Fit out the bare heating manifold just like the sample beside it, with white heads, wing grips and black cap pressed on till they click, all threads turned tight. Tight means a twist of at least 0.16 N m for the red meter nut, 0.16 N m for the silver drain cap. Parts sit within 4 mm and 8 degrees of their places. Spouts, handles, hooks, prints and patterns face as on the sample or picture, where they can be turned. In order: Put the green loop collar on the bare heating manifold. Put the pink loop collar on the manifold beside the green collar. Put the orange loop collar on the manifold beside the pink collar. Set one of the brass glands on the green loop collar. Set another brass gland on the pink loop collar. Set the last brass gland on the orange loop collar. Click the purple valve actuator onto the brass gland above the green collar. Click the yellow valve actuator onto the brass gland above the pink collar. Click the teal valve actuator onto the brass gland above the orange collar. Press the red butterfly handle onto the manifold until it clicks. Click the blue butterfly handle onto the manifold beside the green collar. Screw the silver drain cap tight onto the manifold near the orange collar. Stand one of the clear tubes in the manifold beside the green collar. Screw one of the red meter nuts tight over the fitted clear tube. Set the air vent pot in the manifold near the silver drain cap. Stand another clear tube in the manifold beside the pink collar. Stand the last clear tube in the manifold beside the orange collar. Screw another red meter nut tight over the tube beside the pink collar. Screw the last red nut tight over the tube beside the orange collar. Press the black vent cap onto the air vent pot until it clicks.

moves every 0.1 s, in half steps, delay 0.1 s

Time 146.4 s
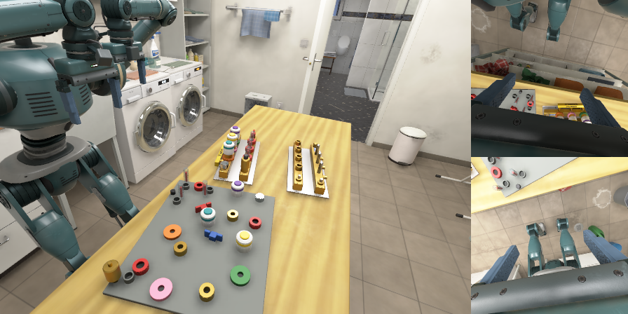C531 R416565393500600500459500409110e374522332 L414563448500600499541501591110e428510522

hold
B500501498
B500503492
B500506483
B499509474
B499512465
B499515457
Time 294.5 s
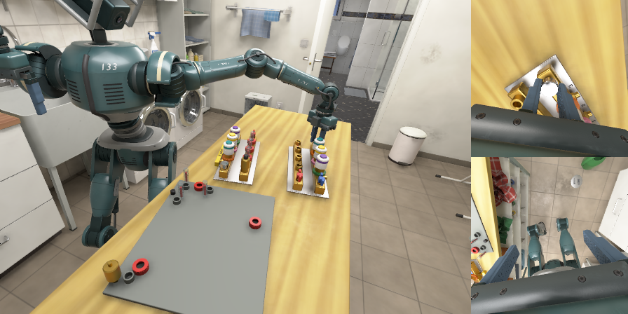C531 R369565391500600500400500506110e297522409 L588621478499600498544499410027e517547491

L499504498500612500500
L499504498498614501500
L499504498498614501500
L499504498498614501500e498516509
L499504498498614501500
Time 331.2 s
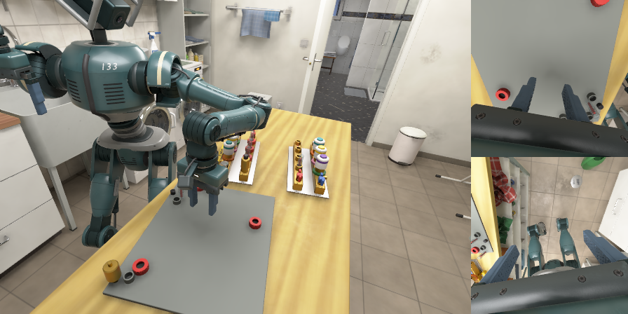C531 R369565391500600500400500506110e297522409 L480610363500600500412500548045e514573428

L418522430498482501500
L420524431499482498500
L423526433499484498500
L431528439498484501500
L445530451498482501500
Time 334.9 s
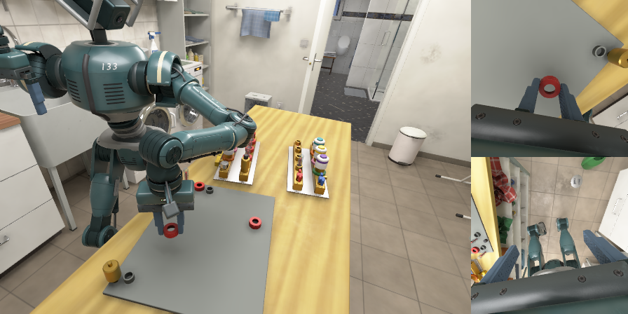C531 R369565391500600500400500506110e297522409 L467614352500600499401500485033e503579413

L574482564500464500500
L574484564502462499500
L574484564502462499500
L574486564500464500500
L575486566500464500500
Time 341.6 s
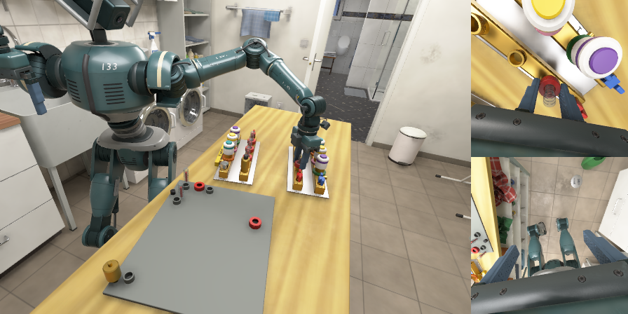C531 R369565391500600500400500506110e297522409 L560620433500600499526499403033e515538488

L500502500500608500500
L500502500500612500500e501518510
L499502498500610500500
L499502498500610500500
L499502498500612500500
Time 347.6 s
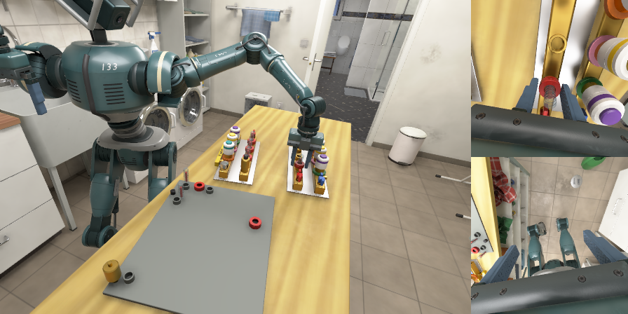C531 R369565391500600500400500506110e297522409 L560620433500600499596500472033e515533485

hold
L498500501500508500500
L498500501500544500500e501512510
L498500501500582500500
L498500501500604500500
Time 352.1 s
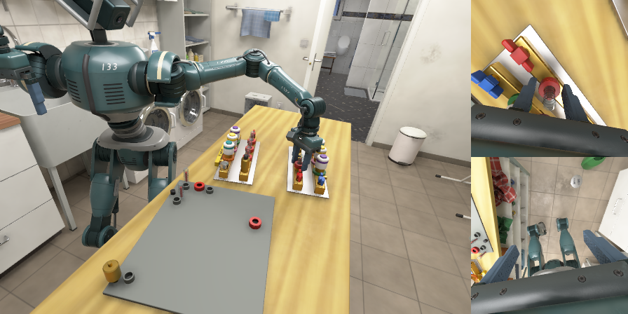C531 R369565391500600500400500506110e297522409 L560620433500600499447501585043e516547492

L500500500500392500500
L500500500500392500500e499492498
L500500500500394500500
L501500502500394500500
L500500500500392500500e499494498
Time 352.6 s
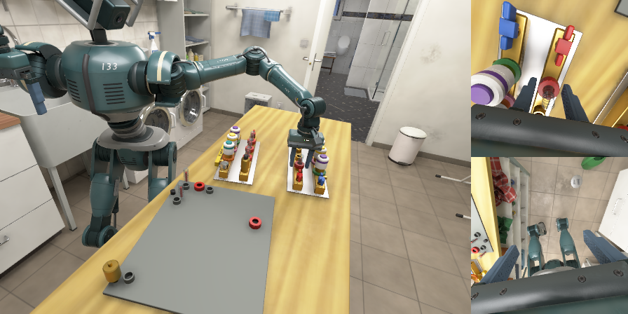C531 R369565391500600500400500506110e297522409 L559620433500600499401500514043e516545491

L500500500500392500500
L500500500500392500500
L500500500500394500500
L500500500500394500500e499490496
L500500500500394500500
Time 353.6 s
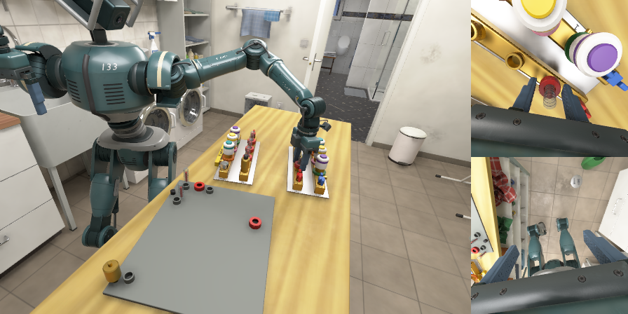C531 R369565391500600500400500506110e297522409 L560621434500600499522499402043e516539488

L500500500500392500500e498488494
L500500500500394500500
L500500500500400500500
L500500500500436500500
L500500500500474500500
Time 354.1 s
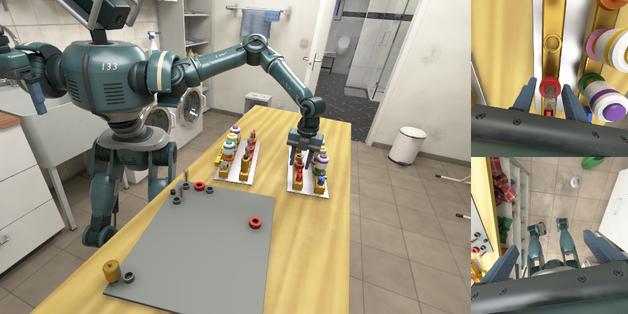C531 R369565391500600500400500506110e297522409 L560621433500600499595500468043e515535485

L500500500500496500500
L500500500500500500460
L500500500500502500460
L500500500500502500462
hold
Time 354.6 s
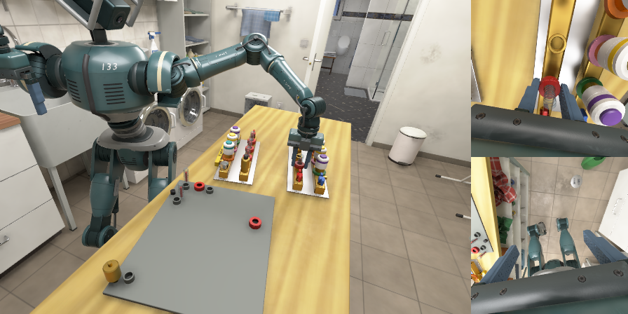C531 R369565391500600500400500506110e297522409 L560620433500600499596500472033e515534485

L498500501500506500500
L498500501500542500500
L498500501500582500500e501516512
L498500501500604500500
L498500501500608500500
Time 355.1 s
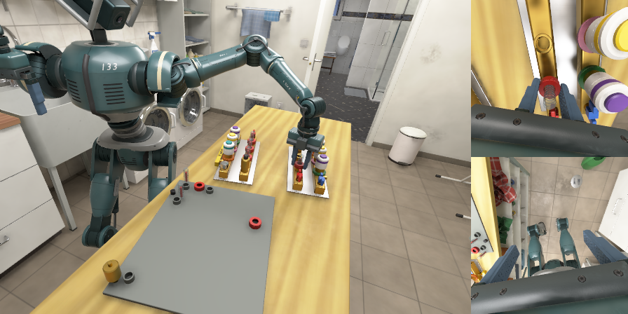C531 R369565391500600500400500506110e297522409 L560620433500600499578499438033e515535486

L498500501500608500500e503518510
L498500501500608500500
L498500501500608500500
L498500501500608500500
L498500499500608500500e502518508
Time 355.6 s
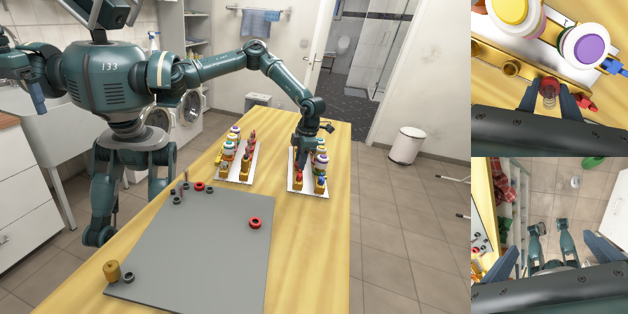C531 R369565391500600500400500506110e297522409 L560621434500600499492499400033e516539488

L498500499500608500500
L498500499500608500500
L498500499500608500500
L498500499500608500500e502516506
L498500499500606500500
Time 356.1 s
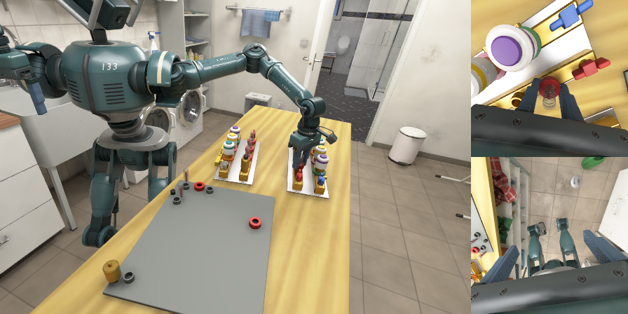C531 R369565391500600500400500506110e297522409 L560621434500600499414499450033e516542490

L498500499500608500500
L498500499500608500500
L498500499500608500500e501512504
L498500499500606500500
L498500499500608500500
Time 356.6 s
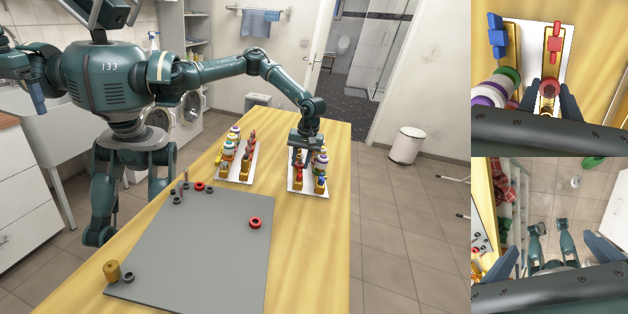C531 R369565391500600500400500506110e297522409 L560621434500600499410500543033e516545491

L498500499500608500500e501514504
L498500499500608500500
L498500499500608500500
L498500499500608500500
L498500499500608500500e501508502
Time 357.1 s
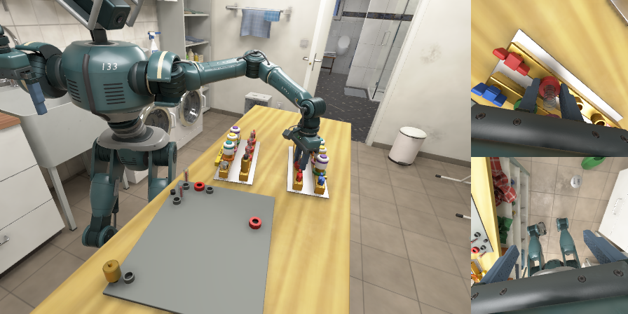C531 R369565391500600500400500506110e297522409 L560621434500600499484501599033e516548492

L498500499500606500500
L498500499500600500500e499510504
L498500499500566500500
hold
hold
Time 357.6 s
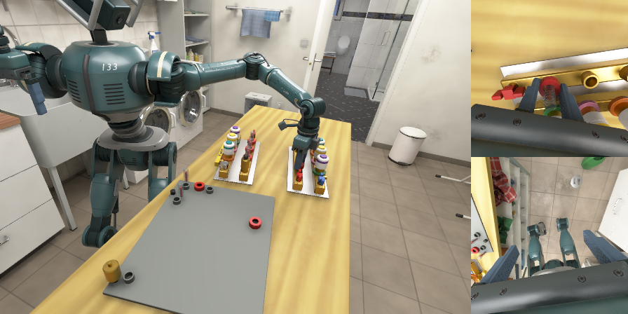C531 R369565391500600500400500506110e297522409 L560621434500600499557501582033e516549493

hold
L498498499500500500510
hold
hold
hold
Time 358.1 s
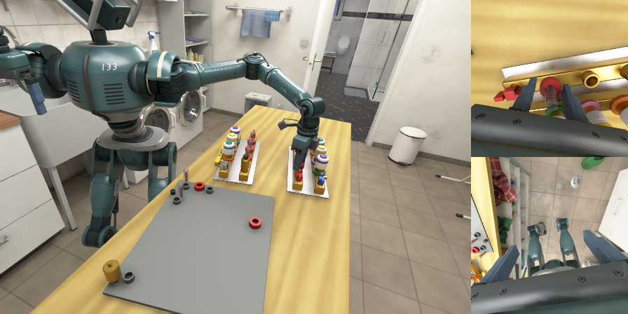C531 R369565391500600500400500506110e297522409 L559621433500600499558501582043e516549493

L500502500500476500500
L500500500500434500500
L500500500500404500500e500498500
L500500500500394500500
L500502500498394501500
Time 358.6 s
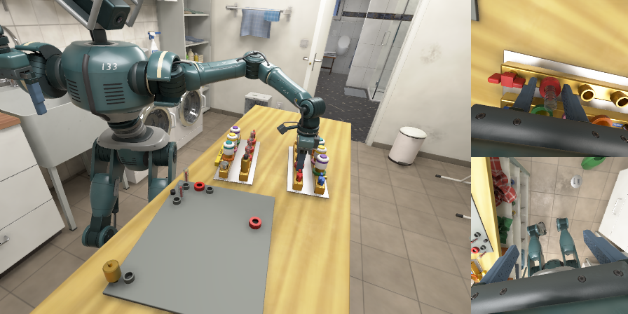C531 R369565391500600500400500506110e297522409 L559621434500600499512501599043e516549492

L500500500500392500500
L500498500500392500500e499494498
L500500500500394500500
L500500500499394498500
L502500499499392498500e499492498
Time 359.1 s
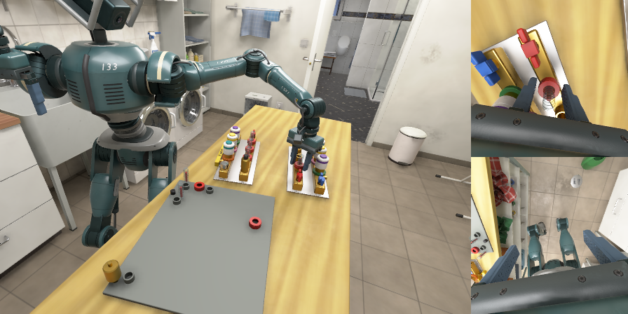C531 R369565391500600500400500506110e297522409 L559621433500600499425501567043e516547492

L500500500500392500500
L500500500498392501500
L500500500500392500500e498488499
L500500500500392500500
L500500500500394500500
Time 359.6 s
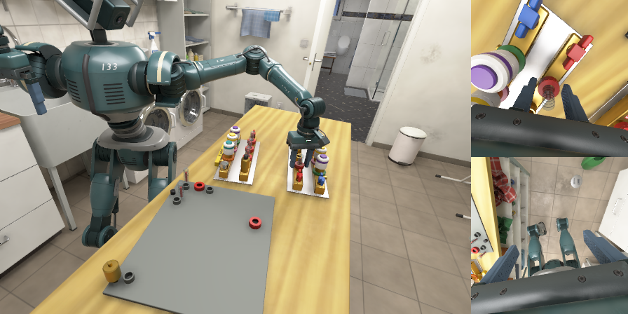C531 R369565391500600500400500506110e297522409 L559621433500600499403500475043e516544491

L500500500500394500500e499494498
L501500502500392500500
L500500500500392500500
L500500500500392500500
L500500500500394500500e499492496
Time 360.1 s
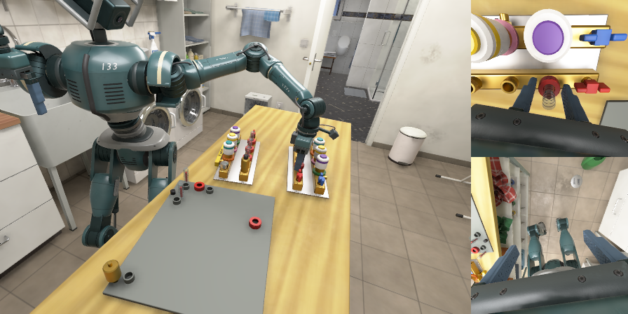C531 R369565391500600500400500506110e297522409 L560621433500600499465499406043e516541489

L501500502500394500500
L501500502500394500500
L500500500500392500500
L499500498500392500500e500488492
L500500500500392500500
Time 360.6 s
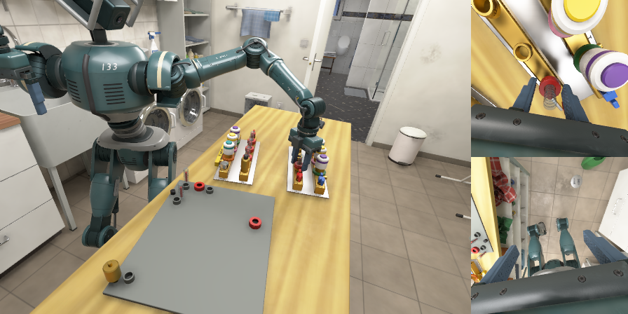C531 R369565391500600500400500506110e297522409 L560621433500600499557499418043e516538487

L500500500500394500500
L501500502500416500500
L500500500500456500500
hold
hold
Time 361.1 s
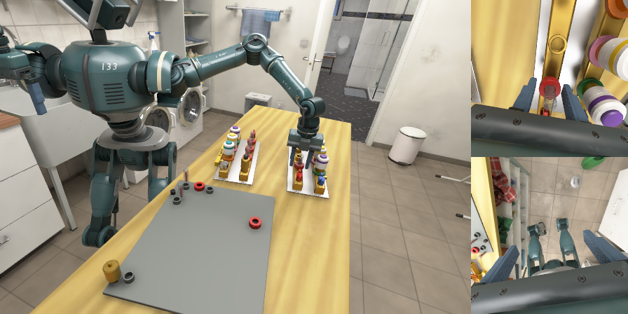C531 R369565391500600500400500506110e297522409 L560621434500600499596500472043e515534485

L500500500500502500460
L500500500500502500460
L500500500500500500462
hold
L498500501500524500500
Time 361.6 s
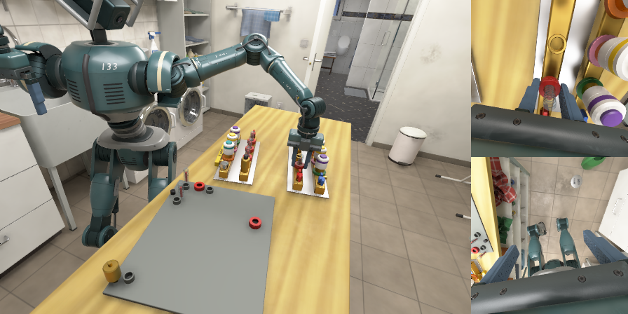C531 R369565391500600500400500506110e297522409 L560621433500600499596499472033e515534485

L498500501500564500500e501512510
L498500501500596500500
L498500501500608500500
L498500499500610500500e503518510
L498500499500608500500
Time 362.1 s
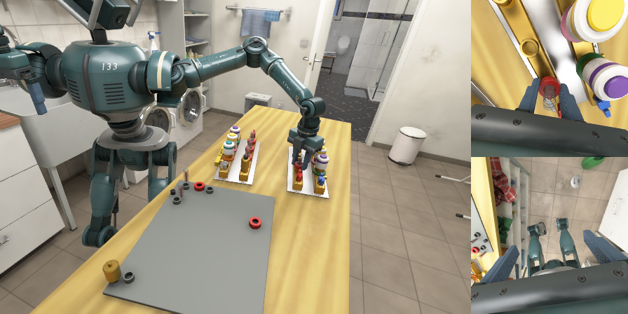C531 R369565391500600500400500506110e297522409 L560621434500600499557499418033e515537487

L498500499500608500500
L498500499500608500500e500514508
L498500499500610500500
L498500499500610500500e502518508
L498500499500608500500
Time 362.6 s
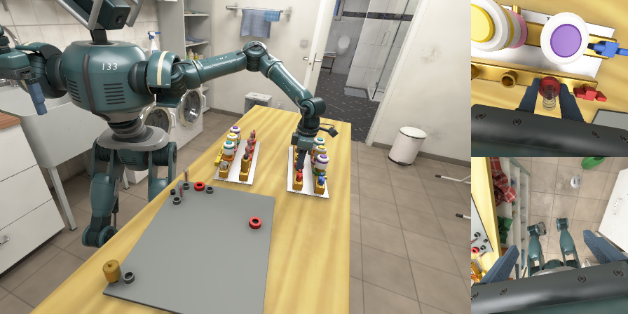C531 R369565391500600500400500506110e297522409 L560621434500600499464499407033e516540489

L498500499500608500500
L498500499500610500500e501512504
L498500499500610500500
L498500499500608500500
L498500499500608500500e501512504
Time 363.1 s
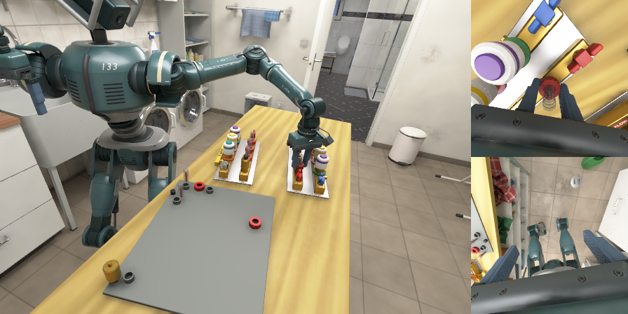C531 R369565391500600500400500506110e297522409 L560621434500600499403500477033e516544490

L498500499500608500500
L498500499500608500500
L498500499500610500500e500514506
L498500499500610500500
L498500499500608500500
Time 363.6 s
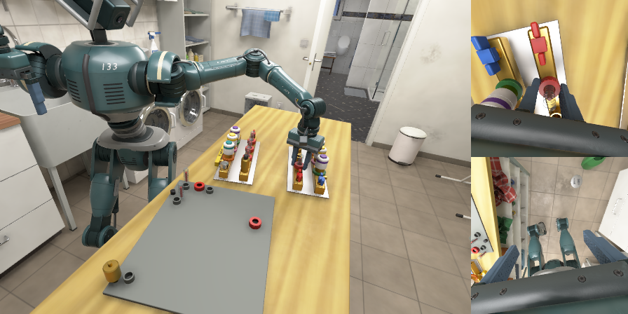C531 R369565391500600500400500506110e297522409 L560621434500600499426501567033e516546491

L498500499500608500500
L498500499500602500500e499508504
L498500499500590500500
L498500499500574500500
L498500499500556500500
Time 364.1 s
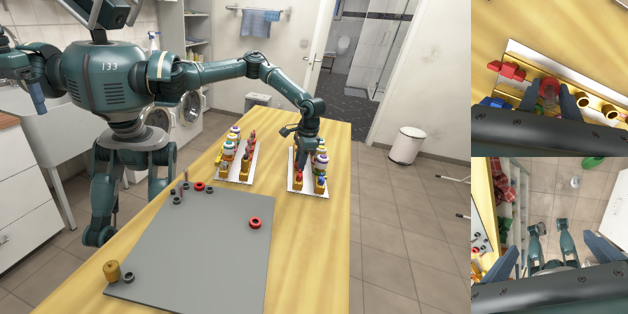C531 R369565391500600500400500506110e297522409 L560621434500600499504501600033e516548492

L498498499500538500500
hold
hold
hold
L501498498500502500513
hold
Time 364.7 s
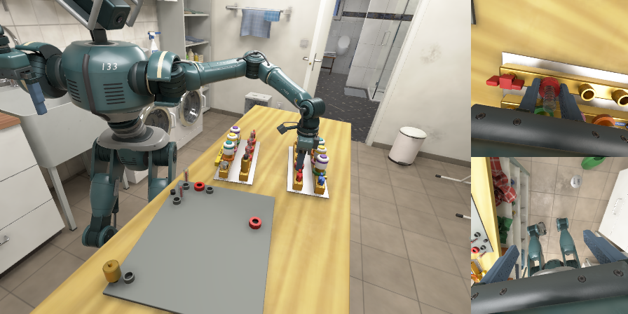C531 R369565391500600500400500506110e297522409 L559621434500600499525501597032e516548492

hold
hold
hold
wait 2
L500488500e498506507
L500472500
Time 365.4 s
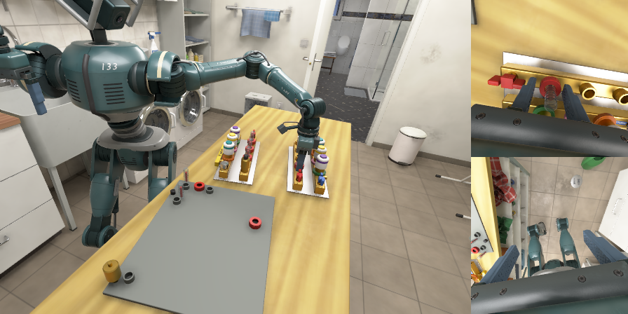C531 R369565391500600500400500506110e297522409 L560621433500600499526501596045e516548492

L500448500
L498434499
L493438496
L486452487
L466468468498498501500
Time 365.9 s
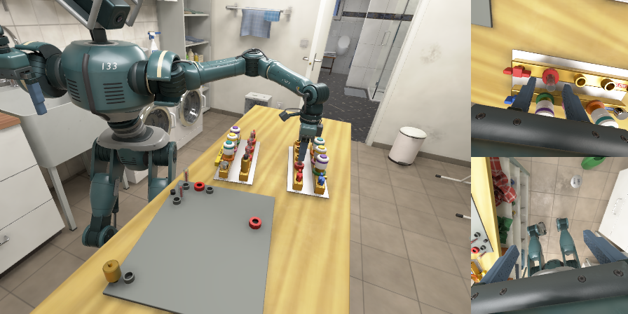C531 R369565391500600500400500506110e297521409 L559608433500600499526501596045e515547494

L442476448498496501496
L423484434
L417490428501498502500e513506471
L414494425501498502500e516512462
L414496425500498500500e519516455
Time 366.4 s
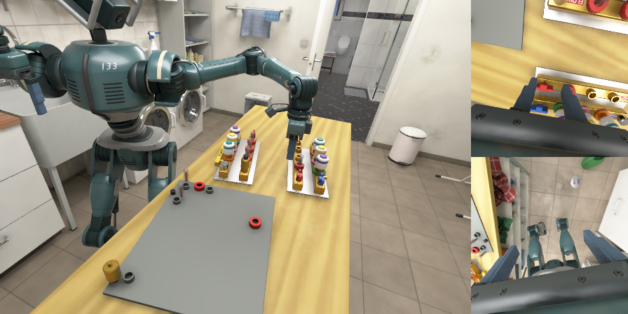C531 R369565391500600500400500506110e297522409 L544602420500600499524501597041e517545490

L412498425500498500500e519514449
L412498425500496500500
L412500425
L414502425501498502500
L414502425499498502500
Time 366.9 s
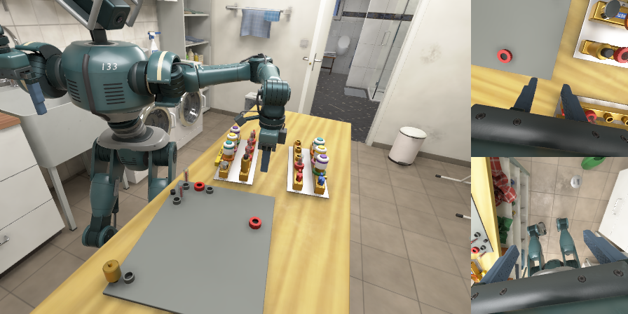C531 R369565391500600500400500506110e297522409 L521601400501600499522501598041e521550475

L412502425498498501500
L412504425500498500500
L412504425500496500500
L412504425
L412504425498498501500
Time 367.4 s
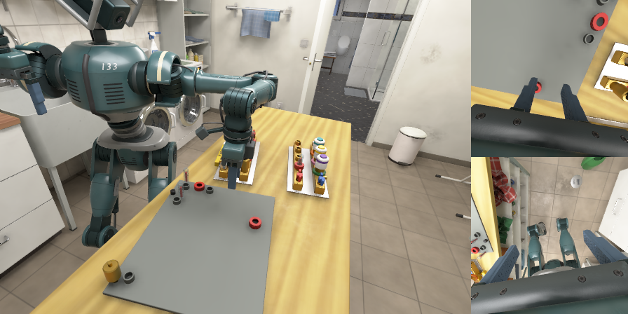C531 R369565391500600500400500506110e297522409 L498602381500600499520501598041e522559451

L413506427500498500500
L413508427500498500500e460524401
L412508425500498500500e452518405
L412508425498498501500e442518404
L413510427498498501500
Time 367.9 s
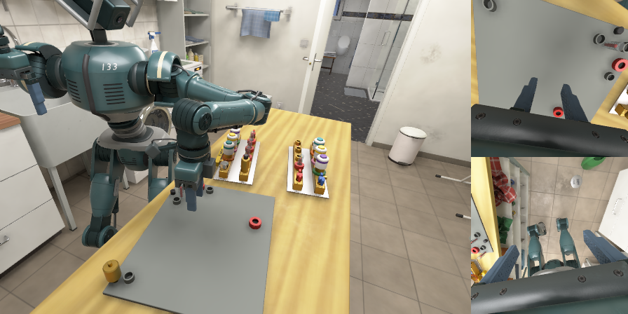C531 R369565391500600500400500506110e297522409 L476603361500600499517501598041e513568424

L415510426498496501500
L415510426
L415512426500498500500
L418514430499498498500
L426514436
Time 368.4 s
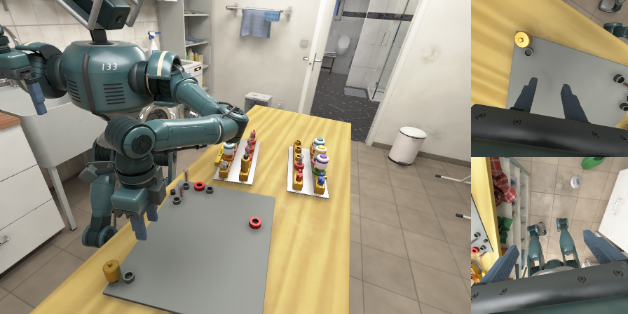C531 R369565391500600500400500506110e297522409 L453606342499600500515500599041e494571402

L440516448498498501500
L458518462
L478520479498498501500
L492518492
L500512500
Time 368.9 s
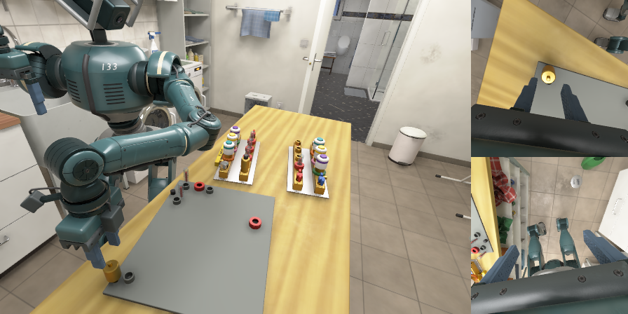C531 R369565391500600500400500506110e297522409 L439610330500600499513501599041e478571392

hold
L502502499
hold
hold
L500506500
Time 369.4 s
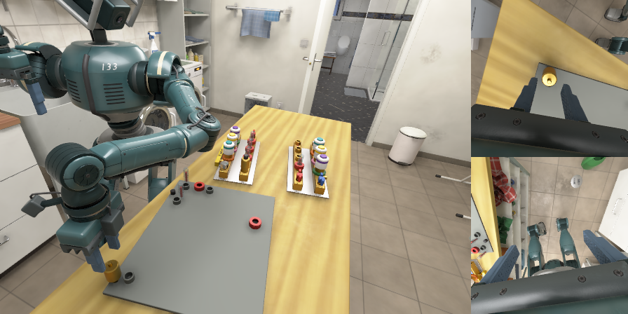C531 R369565391500600500400500506110e297522409 L439612330500600499513501599041e478572392

L500516500
L502532499
L502542499
L500544500
L500540500
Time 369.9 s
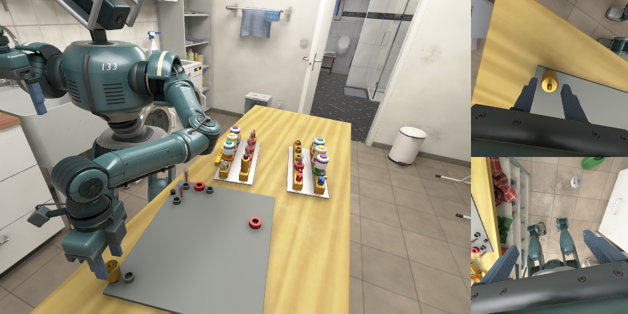C531 R369565391500600500400500506110e297522409 L439619329499600499513501599041e478574393

L500530500
L500518500
hold
hold
L500500500500500500460
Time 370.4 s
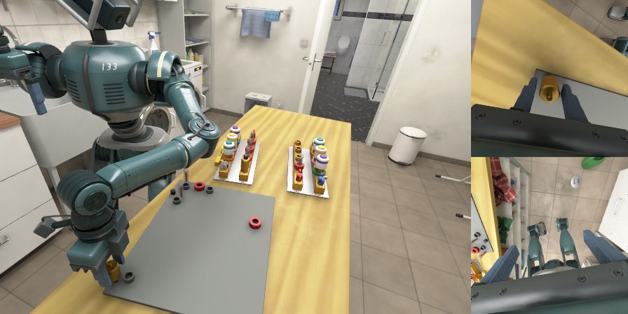C531 R369565391500600500400500506110e297522409 L439625329500600499513501599041e478577393

hold
hold
hold
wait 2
L500486500
L500472500
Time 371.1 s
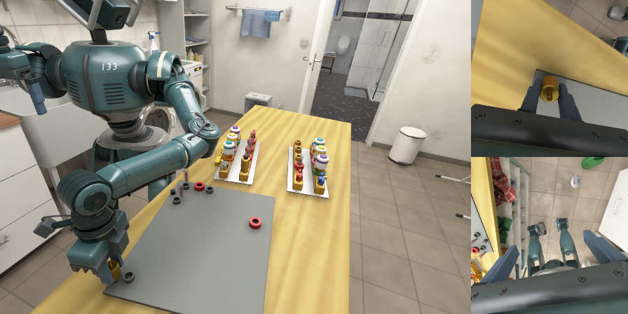C531 R369565391500600500400500506110e297522409 L439625329500600499513501599029e478577393

L501454504
L507446510500498500500
L523448523
L541456540500496500500
L561462560
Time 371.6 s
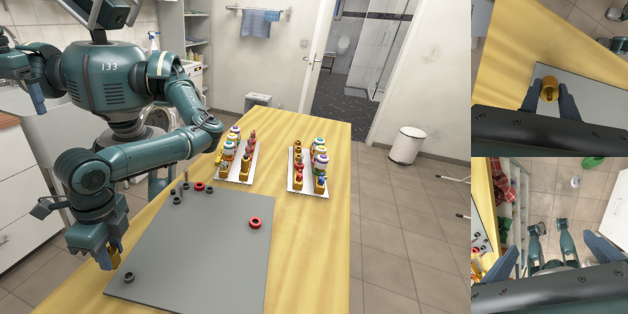C531 R369565391500600500400500506110e297522409 L441614332500600499512501599029e481573394

L573466573501496502500
L577472580502496501500
L578474584502494499500
L578478584502496499500
L580480583502496501500
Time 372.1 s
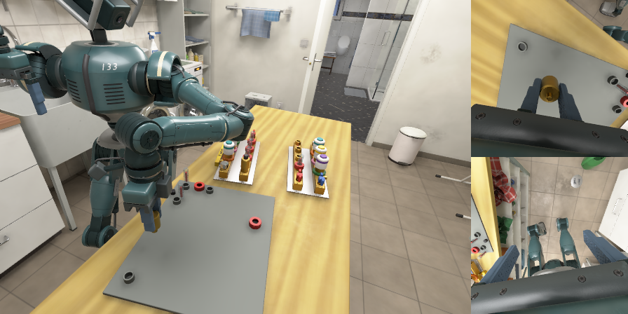C531 R369565391500600500400500506110e297522409 L459606350500600498508502600029e502571409

L580482583502496501500
L580484583500496500500
L580486583500496500500
L580486585502496499500
L578488586502496499500
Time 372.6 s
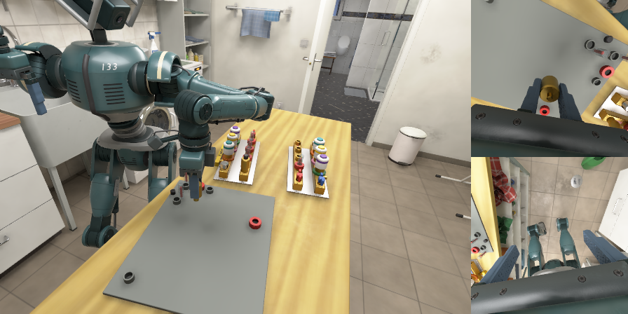C531 R369565391500600500400500506110e297522409 L480601372500600498504502600029e518565435

L578488584500496500500
L578488586501496502500
L576488586501496502500
L576490586500494500500
L576492586e479466610
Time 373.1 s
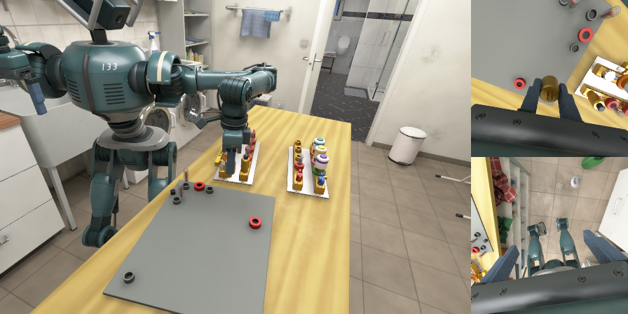C531 R369565391500600500400500506110e297522409 L500598395499600498501502600029e523553466

L577494588502496499500
L577494588502496499500
L575494589502494499500
L575496589
L574498591500496500500e460494572
